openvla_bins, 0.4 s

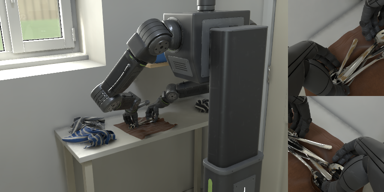R 41 128 1675, -18 97 16, -65 -24 72, 41, tips 13 13 104, 18 66 105, 3 67 105, -10 67 102, -23 69 92. L -45 146 1623, 24 89 40, 41 28 -87, 38, tips 12 -14 104, 17 -64 105, 3 -65 105, -11 -65 102, -24 -67 92. Base. Camera 1420, -3 -96 -29

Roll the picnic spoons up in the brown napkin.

128 121 126 128 128 128 141 128 126 128 128 129 128 128 129 128 128 128 128 128 128 128 126 120 125 128 128 128 131 128 128 128 128 127 128 128 128 128 128 127 128 128 128 128 128 128 128
